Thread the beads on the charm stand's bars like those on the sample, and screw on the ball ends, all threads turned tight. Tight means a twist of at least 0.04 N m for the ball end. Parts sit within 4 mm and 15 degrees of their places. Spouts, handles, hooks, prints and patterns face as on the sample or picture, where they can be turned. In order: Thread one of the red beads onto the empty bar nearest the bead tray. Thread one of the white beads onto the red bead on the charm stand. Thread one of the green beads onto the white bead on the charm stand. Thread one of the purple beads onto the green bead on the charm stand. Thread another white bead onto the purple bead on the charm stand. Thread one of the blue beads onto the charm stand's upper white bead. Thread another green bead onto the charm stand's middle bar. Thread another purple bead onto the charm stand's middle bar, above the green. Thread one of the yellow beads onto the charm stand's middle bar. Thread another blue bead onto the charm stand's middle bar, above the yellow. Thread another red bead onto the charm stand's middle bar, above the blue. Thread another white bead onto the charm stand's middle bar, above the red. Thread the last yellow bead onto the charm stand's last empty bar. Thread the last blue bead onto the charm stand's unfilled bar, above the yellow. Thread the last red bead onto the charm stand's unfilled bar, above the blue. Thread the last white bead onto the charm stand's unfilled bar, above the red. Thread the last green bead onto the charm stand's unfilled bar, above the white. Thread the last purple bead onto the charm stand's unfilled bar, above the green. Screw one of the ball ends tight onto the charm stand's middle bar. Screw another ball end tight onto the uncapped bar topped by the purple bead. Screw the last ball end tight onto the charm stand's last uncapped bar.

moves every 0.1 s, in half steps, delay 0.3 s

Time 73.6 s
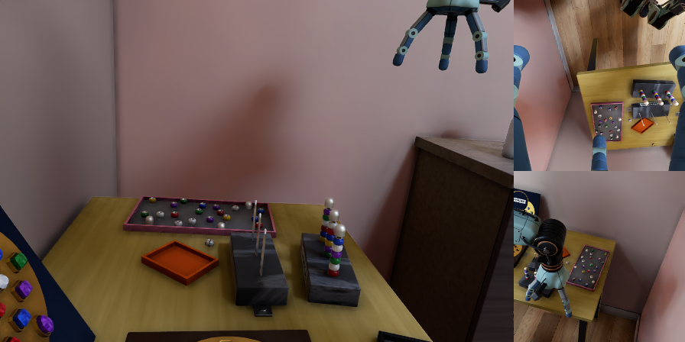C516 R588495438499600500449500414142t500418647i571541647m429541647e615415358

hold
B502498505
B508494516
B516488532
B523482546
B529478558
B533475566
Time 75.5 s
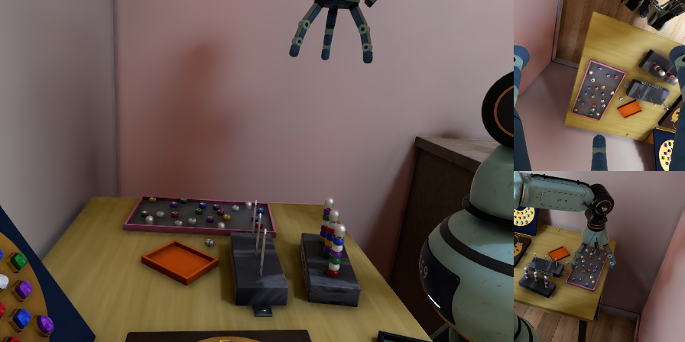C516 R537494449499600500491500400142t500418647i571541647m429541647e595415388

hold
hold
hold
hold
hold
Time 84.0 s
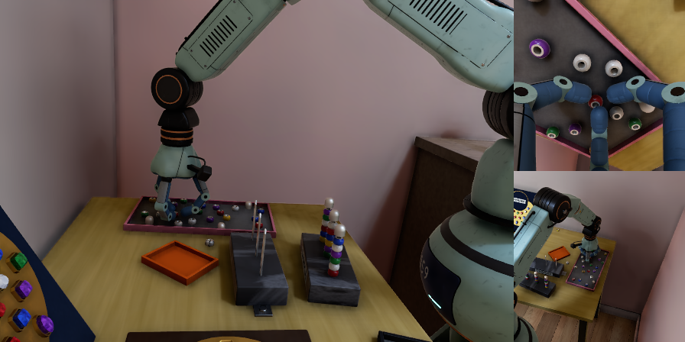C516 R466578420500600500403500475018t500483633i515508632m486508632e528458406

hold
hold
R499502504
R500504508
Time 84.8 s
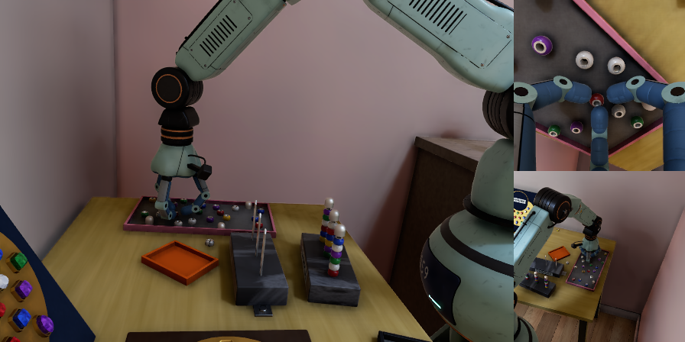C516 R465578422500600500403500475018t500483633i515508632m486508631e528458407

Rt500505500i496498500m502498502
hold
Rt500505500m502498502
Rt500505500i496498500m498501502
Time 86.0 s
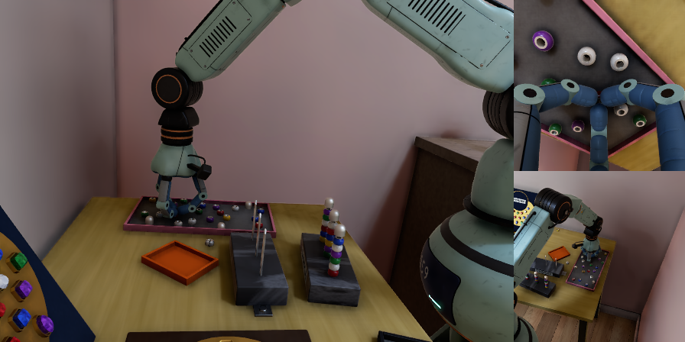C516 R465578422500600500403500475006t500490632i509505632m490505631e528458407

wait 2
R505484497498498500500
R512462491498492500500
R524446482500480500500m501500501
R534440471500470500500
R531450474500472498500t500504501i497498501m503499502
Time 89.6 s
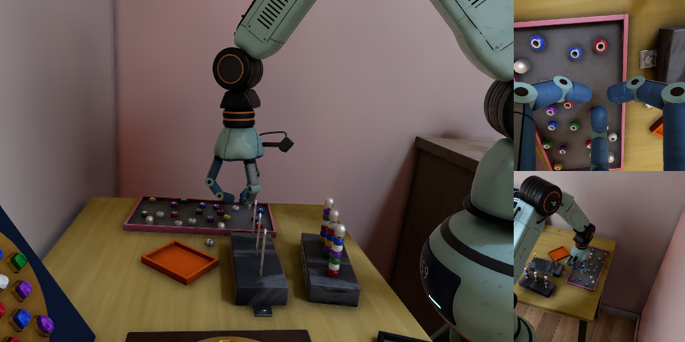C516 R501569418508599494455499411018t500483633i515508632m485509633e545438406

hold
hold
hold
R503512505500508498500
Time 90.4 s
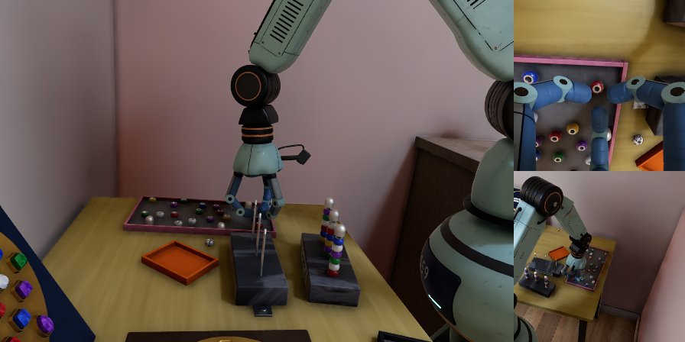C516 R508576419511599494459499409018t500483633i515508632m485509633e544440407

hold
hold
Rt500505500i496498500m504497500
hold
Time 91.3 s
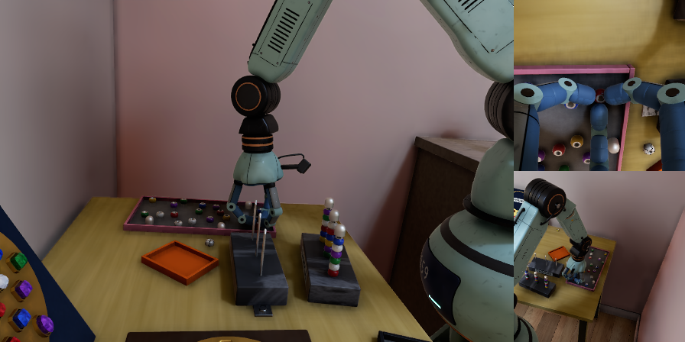C516 R508579419511599494456499410009t500488633i511507633m489506633e542442408

Rt500500498
hold
hold
R499478496
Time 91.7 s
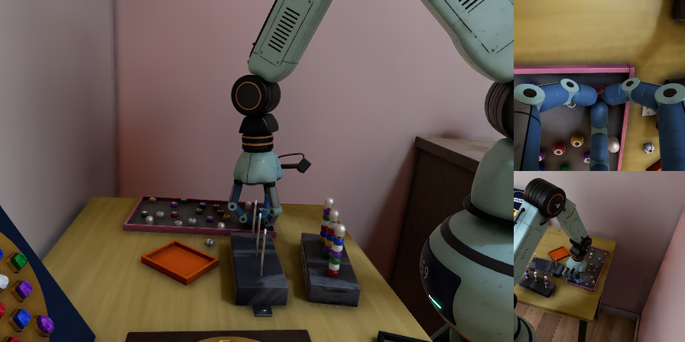C516 R508578419511599494456499410008t500488632i511506633m491505632e542442408

R497452488500500502500
R491426473503498503500
R488412460503498505500m501500500
R489424462503498505500t500504501i497498501m503498501
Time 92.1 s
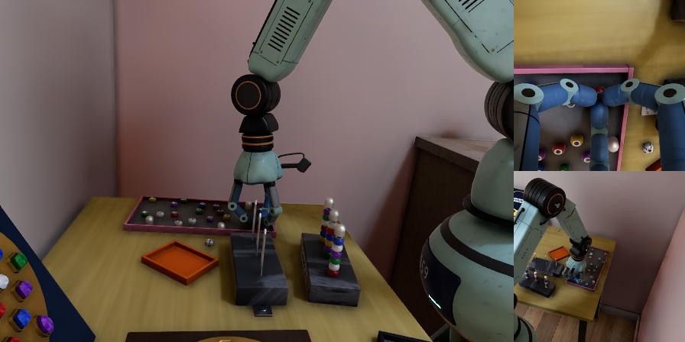C516 R507575418510599494456499410006t500488632i510506632m491505631e545438406

R493462481
Rt500504501i497498501m503498501
Rt500505500i496497500m504498500
R499500504500500502500t500500499i500500499m500500499
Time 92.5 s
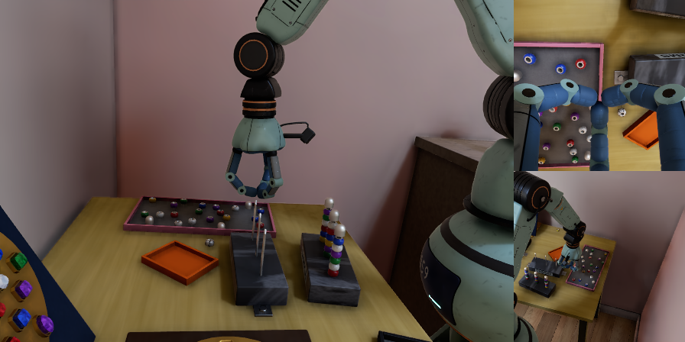C516 R505559411506600497458500409003t500490632i509505632m493504632e555430400

R496502517503500505500t500497499i502501499m497501499
R494506528504500507500t500493499i506503499m494503499
R493508532504500507500t500491500i507504500m492504500
R494506528504500507500
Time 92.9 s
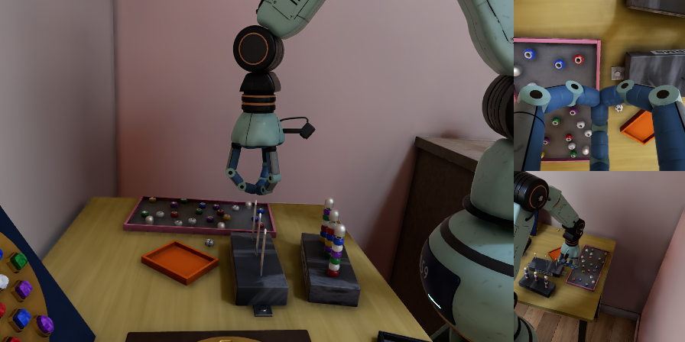C516 R505559412506600497458500409000t500492633i508504634m493504633e555430400

R497504515
hold
hold
R480500503502512500500
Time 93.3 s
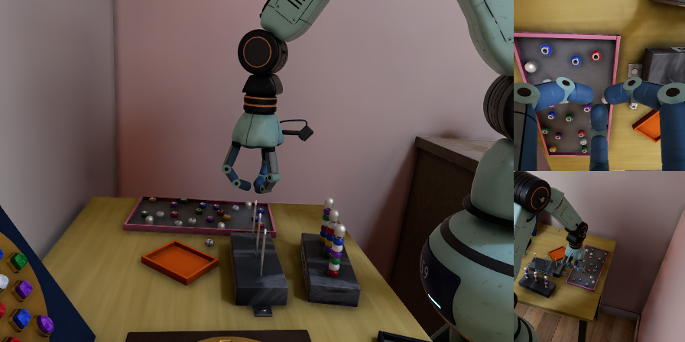C516 R504560418500600500458500409017t500483633i514508633m486508633e555430402

R460502506502524500500
R448506506500532500500
R444506507500536500500
R444508507500536502500
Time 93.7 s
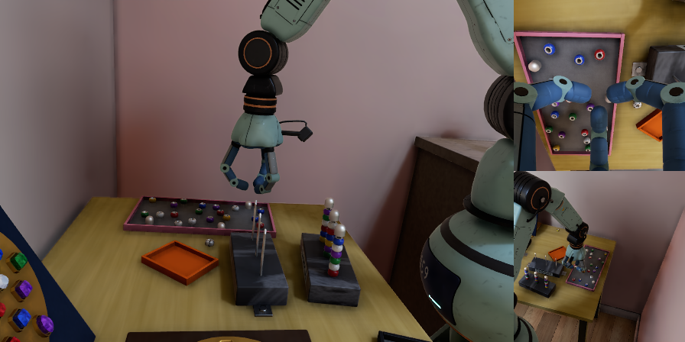C516 R501561419501600500452501412019t500482633i515508633m485508633e552432403

R446512507500536502500
R446516507500536500500
R444518507500536500500
R446522507500536502500
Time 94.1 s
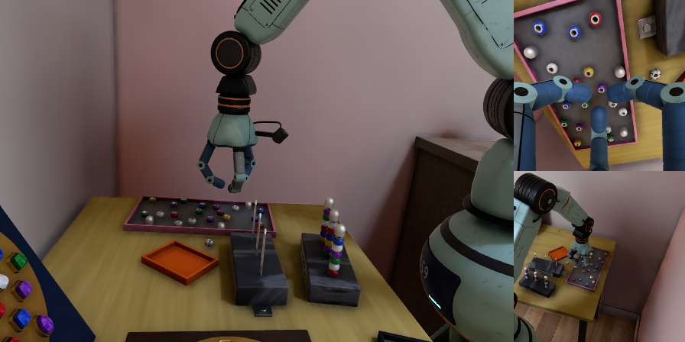C516 R489562420500600500431501428019t500482633i515508633m485508633e545438404

R448524506500536502500
R448524506500536502500
R450524508500536502500
R458526506500530500500
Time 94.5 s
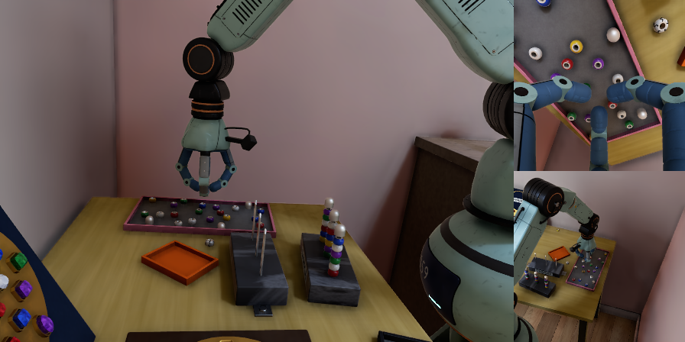C516 R477566422501600500414501450019t500482633i515508633m485508633e537446406

R468526504500522502500
R482516502500512502500
hold
hold
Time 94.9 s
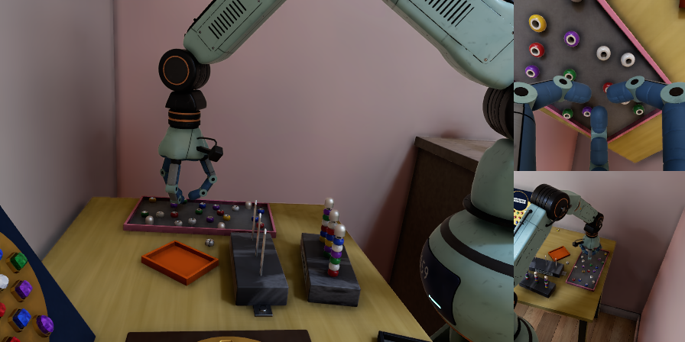C516 R467572423501600500404501472019t500482633i515508633m485508633e530455407

hold
R499510496
R496520493
R497516495
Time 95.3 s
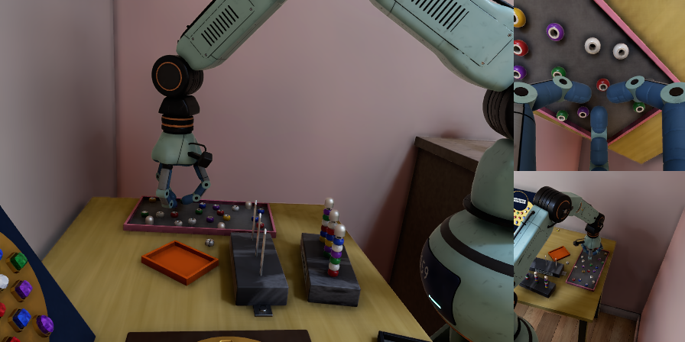C516 R465573423500600500403500475019t500482633i515508633m485508633e530456407

hold
hold
hold
R500504500
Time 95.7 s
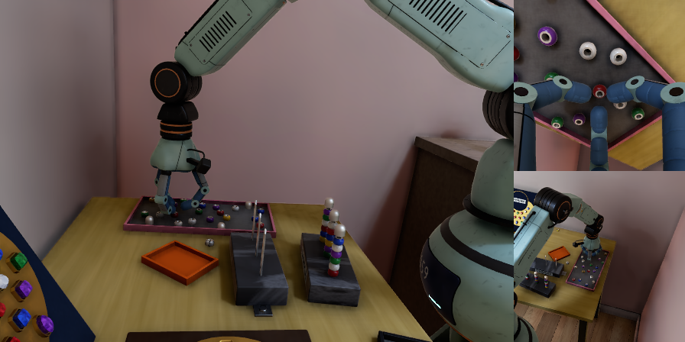C516 R465576422500600500403500475019t500482633i515508633m485508633e529457407

R500506500
R500508500
R500508500
R500508500
R500508500
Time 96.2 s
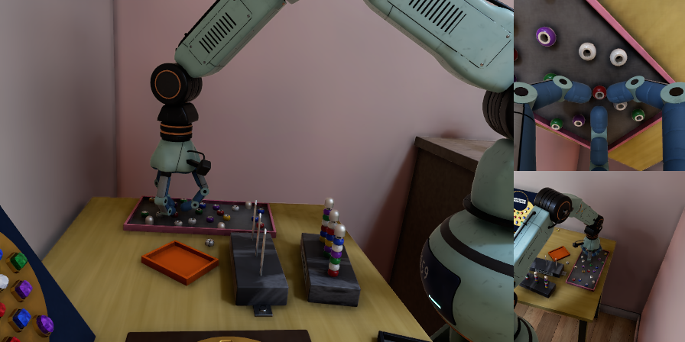C516 R465577422500600500403500475019t500482633i515508633m485508633e528458407

R500510500
R500510500
R500508500
R500506500
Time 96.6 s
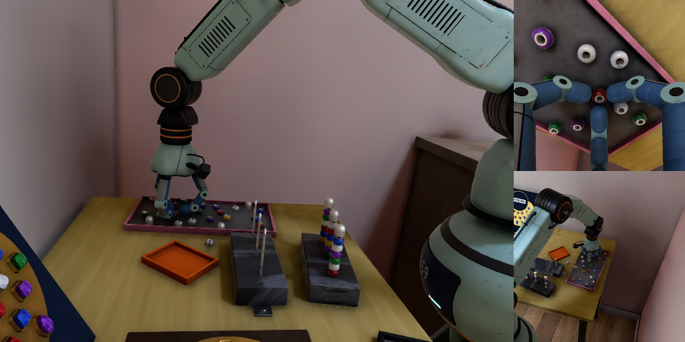C516 R465579422500600500403500475019t500482633i515508633m485508633e528459407

R500508500
R500500500
Ri500501500m500501500
hold
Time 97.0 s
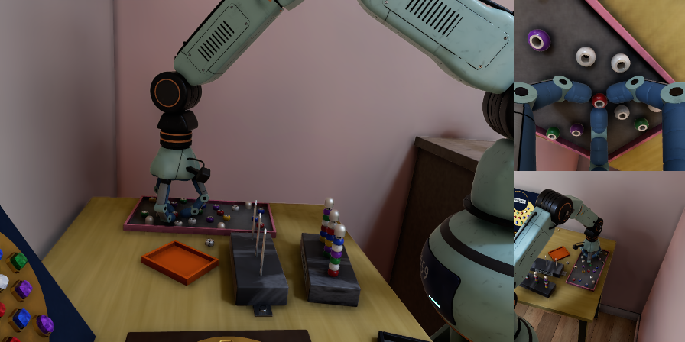C516 R465580422500600500403500475018t500482633i515508633m485508633e527460407

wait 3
R500496500
R500492500t500506500i496497500m504497500
hold
Ri496497500m504497500
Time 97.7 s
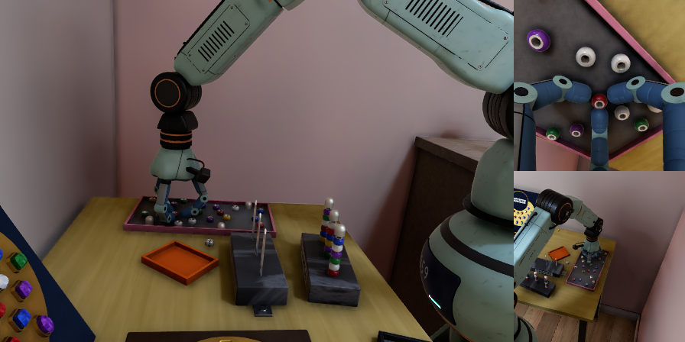C516 R465580422500600500403500475019t500482633i515509633m485509633e527460407

Rt500505500i495497500m505497500
Rt500501498i498499498m502499498
R500500500t500501498m502499498
hold
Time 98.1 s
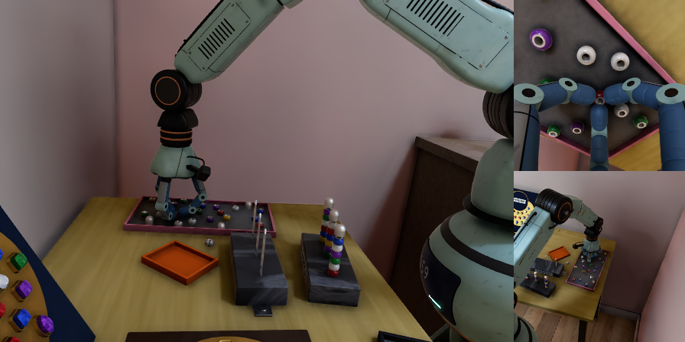C516 R465579422500600500403500475010t500487634i511507633m488507634e528459407

hold
hold
R503482497500496500500
R510460491500490500500
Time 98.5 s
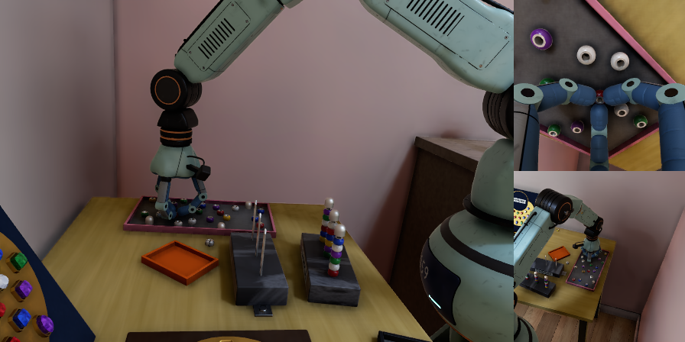C516 R465579422500600500403500475010t500488632i511506632m489506633e528459407

R524444482500480500500
R537440473500472500500
R540438468500466500500
R539438466500464498500
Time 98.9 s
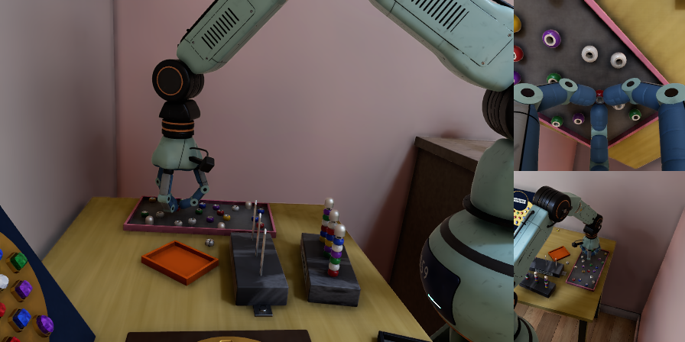C516 R468572420500600500405500467010t500488632i511507632m489506633e532453406

R541440465500466498500
R541442467500466498500
R541446465500466500500
R544452462500466500500
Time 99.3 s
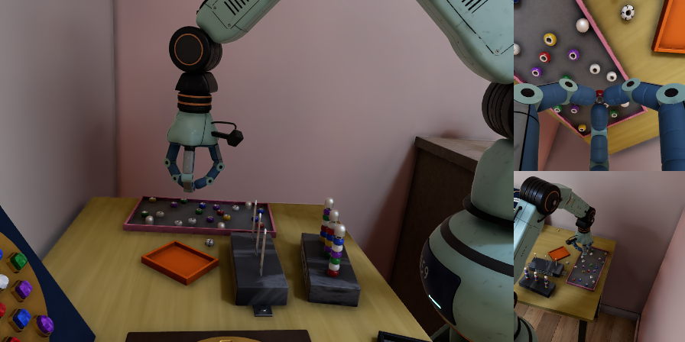C516 R477558413500600500417500444010t500488632i511507632m489506633e542440401

R548458462500466498500
R548464462500466498500
R552472459500466498500
R553480456500466498500
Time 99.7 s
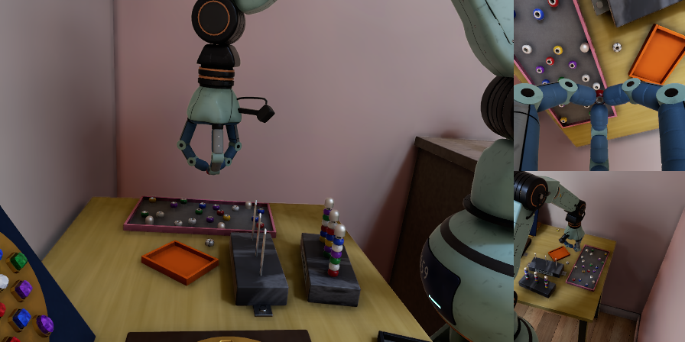C516 R486547405499600501434500425010t500488632i511507632m489506633e554430396

R544490462500472498500
R534496471498480499500
R519500485498490499500
hold
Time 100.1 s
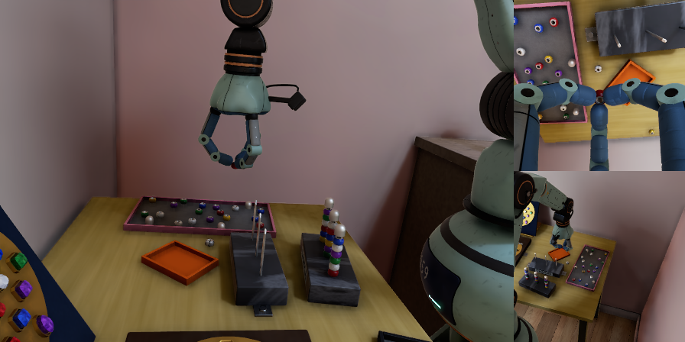C516 R497543396499600501455500411010t500488632i511507632m489506633e563424393

hold
hold
R513514495
R525530492
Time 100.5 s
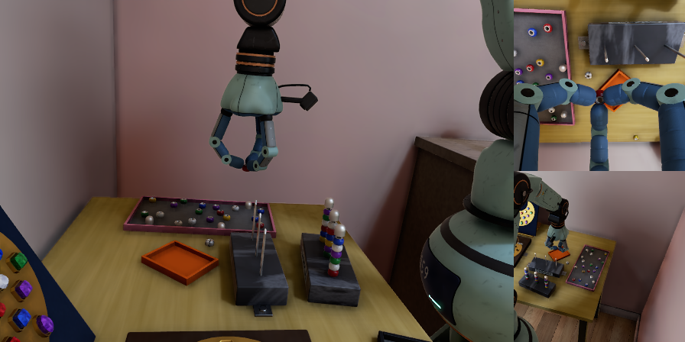C516 R500543394500600500459500409010t500488632i511507632m489506633e565424392

R525536492
R517534494
R509520496
hold
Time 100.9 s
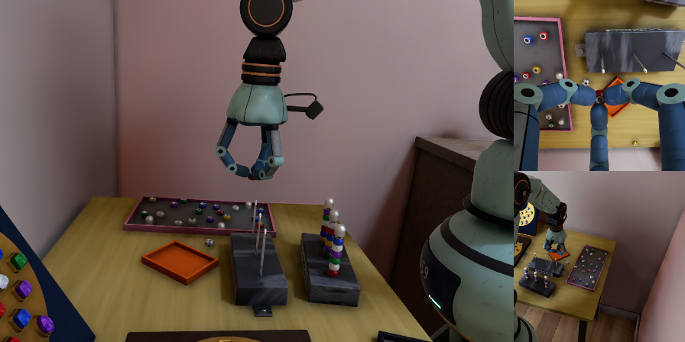C516 R504549393500600500459500409010t500488632i511507632m489506633e564424392

hold
R500500500
R500502500
R500506500
R500510500
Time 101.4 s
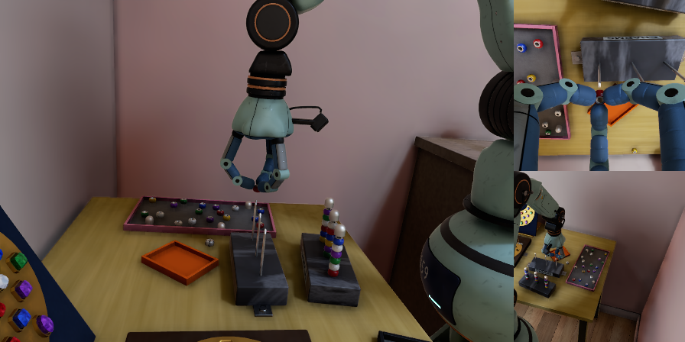C516 R505551392500600500459500409010t500488632i511507632m489506633e563424392

R502512501
R502512501
R500510500
R500510500
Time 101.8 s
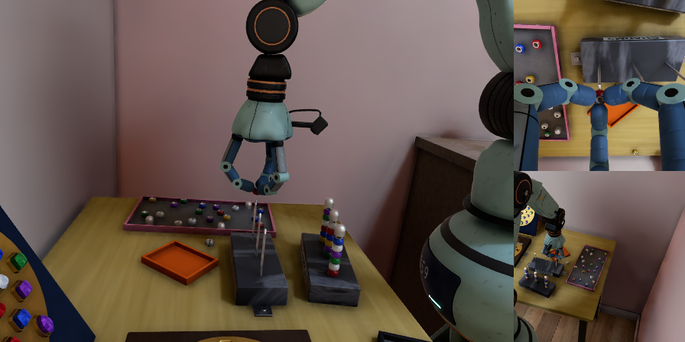C516 R505553392500600500459500409010t500488632i511507632m489506633e562425392

R500512500
R500510500
R500506500i499499499m502499498
hold
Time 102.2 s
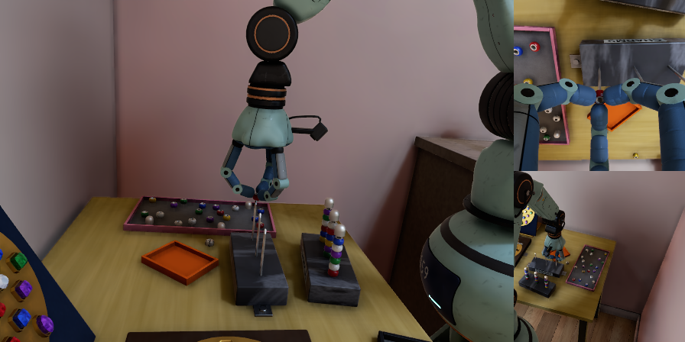C516 R505555392500600500459500409010t500488632i511507632m488506632e560426392

hold
R500522500
R500546500
R502562500502498500500
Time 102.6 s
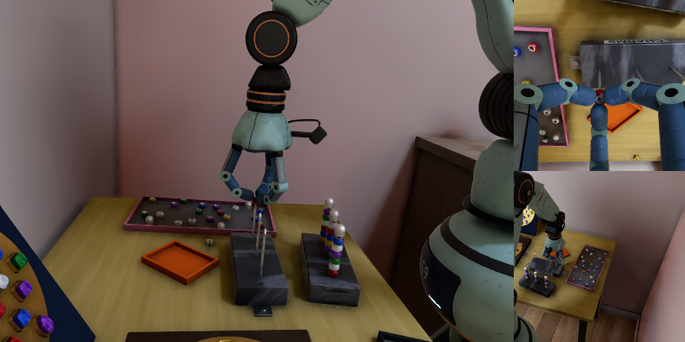C516 R505556392500600500459500409010t500488632i511506632m488507632e560426392

R502566500
R502554500
R502532500m502499499
R502514500m501500500
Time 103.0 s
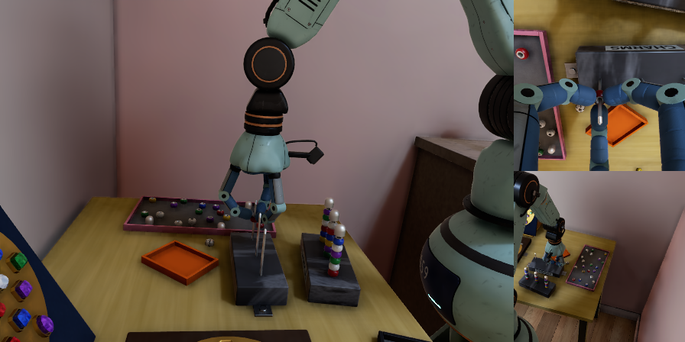C516 R505568392500600501459501409010t500488632i511506632m488507632e551432392

Rt500499500i501501500m499501500
Rt500496500i503502500m497502500
hold
Rt500496500m498501500
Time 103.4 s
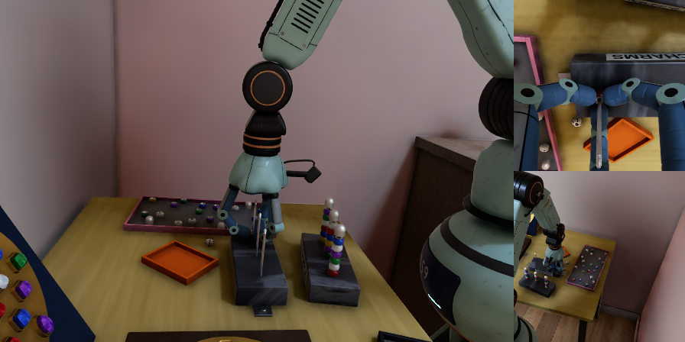C516 R505572392500600501459501409010t500488632i511506632m488507633e548435392

Ri502501500
Ri501501500
Ri501501501
hold
Rt500500501
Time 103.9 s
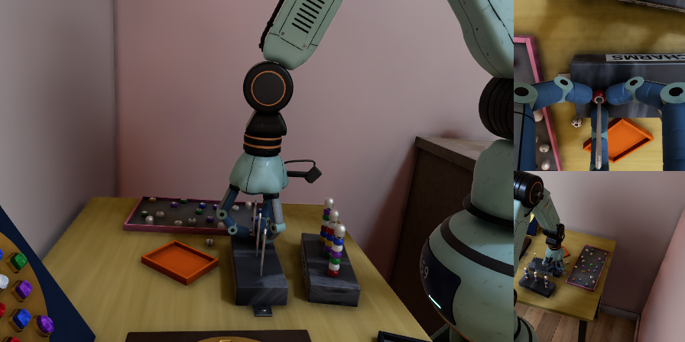C516 R505572392500600501459501409018t500483632i515509633m486509632e548434392

Rm499500500
hold
R500498500
R500478500
R500454500
R500428500
R499414502
R498422509
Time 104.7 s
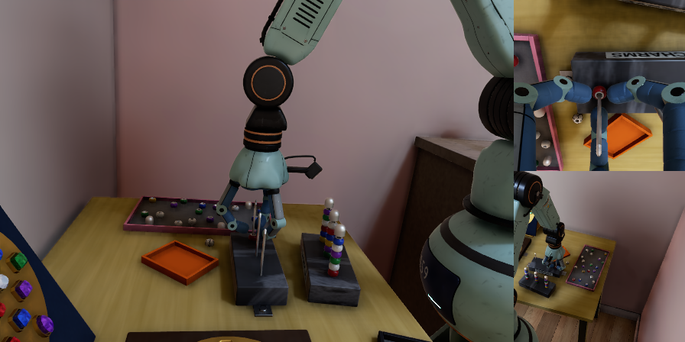C516 R505567392500600501459501409019t500483633i515509633m485509632e551432392

R495444522500498500500
R488474550500494500500
R482502578500490498500
R477524594500486498500
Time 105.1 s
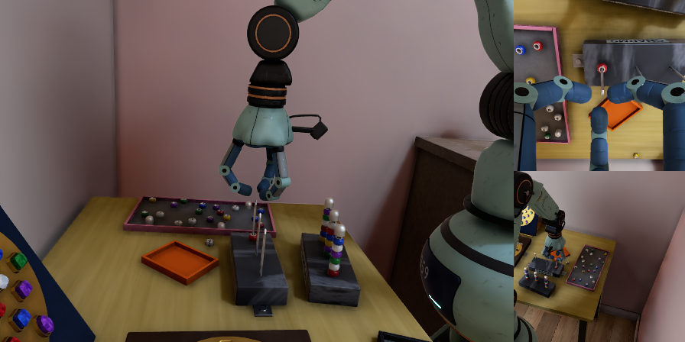C516 R505551395499600500460500408019t500483633i515509633m485509632e563425392

R480538595500486500500
R481550591500486502500
R482560587500486502500
R483566584502486500500
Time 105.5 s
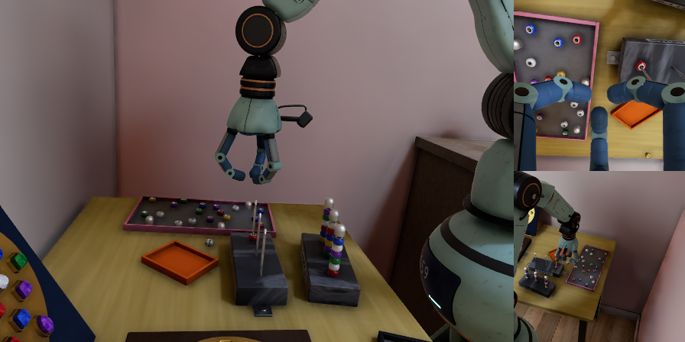C516 R501555413500600500469500405019t500483633i515509633m485509632e557428400

R483564576502488500500
R487552557502490501500
R492540535502494501500
R497520515
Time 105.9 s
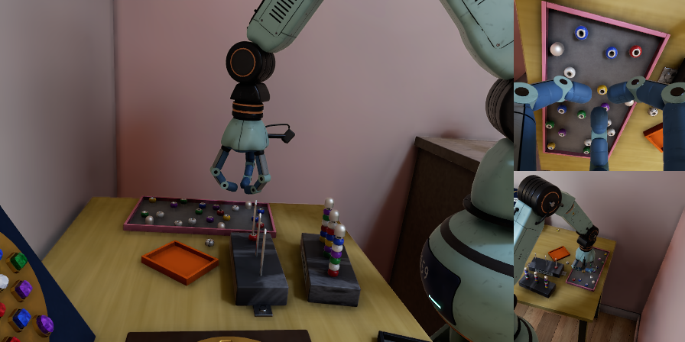C516 R497568431501600499478500402019t500483633i515509633m485509632e546438410

hold
R500500500
hold
R500498498
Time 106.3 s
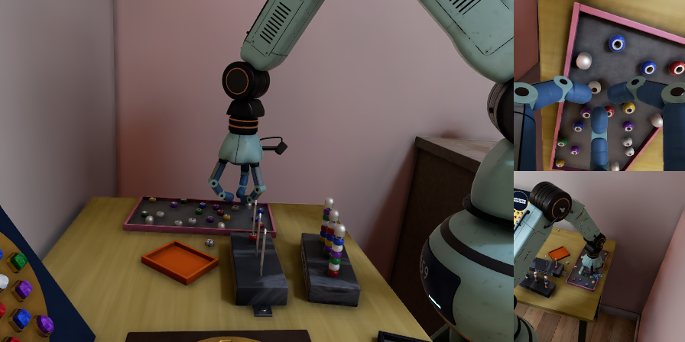C516 R496574436500600500481500402019t500483633i515509633m485509632e543442413

R496488499
R489474498
R481458498
R479448499
R484454500
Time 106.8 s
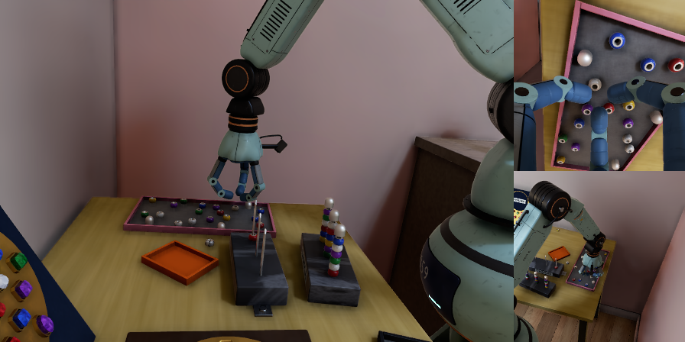C516 R495571436500600501481500402019t500483633i515509633m485509632e544441413

R487468499
R494486499
R498496500
hold
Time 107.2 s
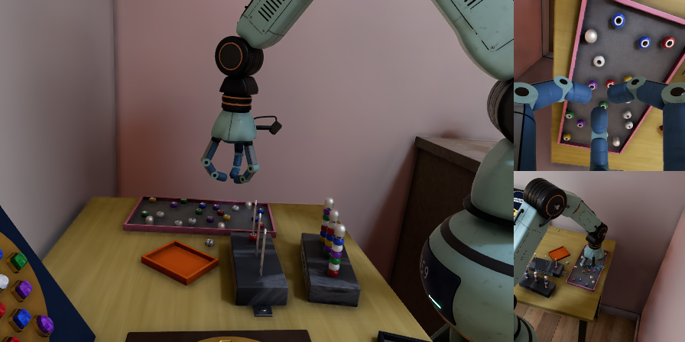C516 R491561436500600501481500402019t500483633i515509633m485509632e547438411

R500500500
R502502500
R507512502
R514524505
R518540506498500500500
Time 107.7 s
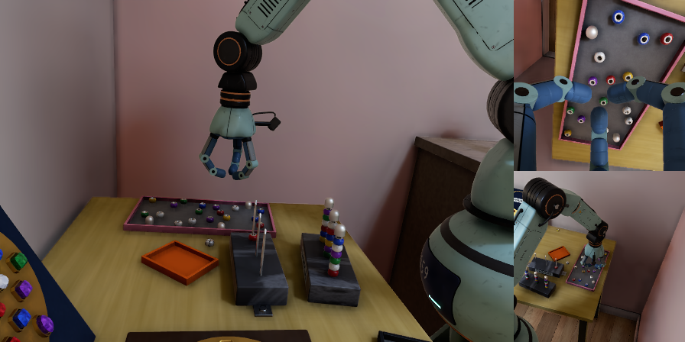C516 R491561436500600500481500402019t500483633i515509633m485509632e547438411

R518552506
R511548503
R504534501
R502516500
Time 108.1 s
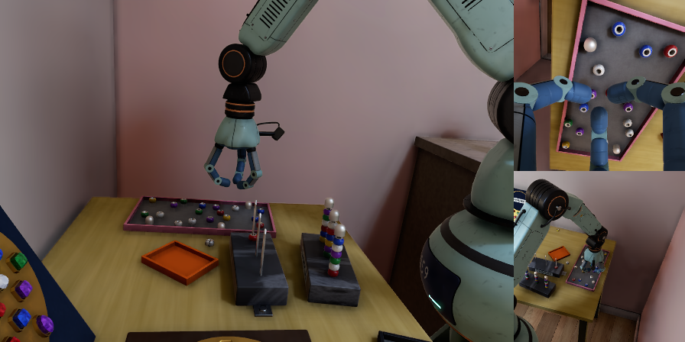C516 R494569437500600500481499402019t500483633i515509633m485509632e545441413

R502504500
hold
hold
R499512502
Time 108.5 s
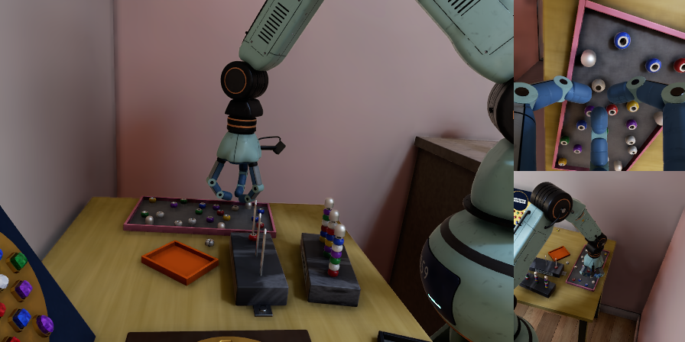C516 R495574437500600500481500402019t500483633i515509633m485509632e543443414

R499524502
R500526502
R500522500
R500512500
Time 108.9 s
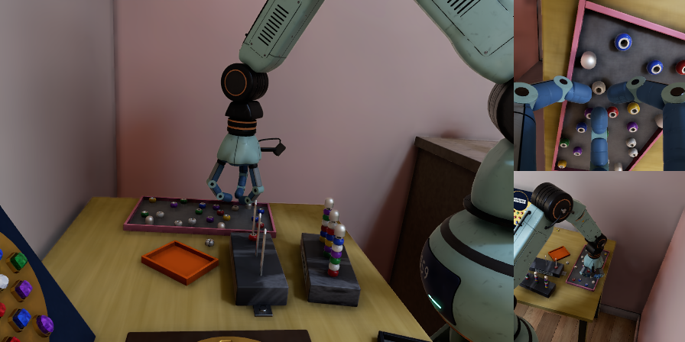C516 R495576438500600500481500402019t500483633i515509633m485509632e542444415

hold
hold
Rt500505500i496497500m504498500
hold
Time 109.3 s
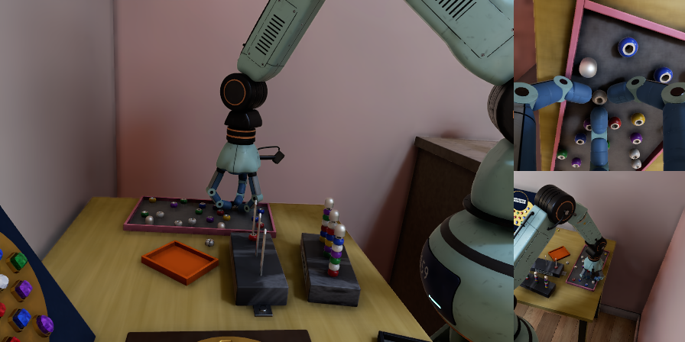C516 R495579438500600500481500402019t500483633i515509633m485509632e540446415

Rt500505500i496497500m504498500
Rt500505500i495497500m504498500
Rt500505500i495498500m504498500
Rt500501499i498499499m501499499
Ri498499497m502499498
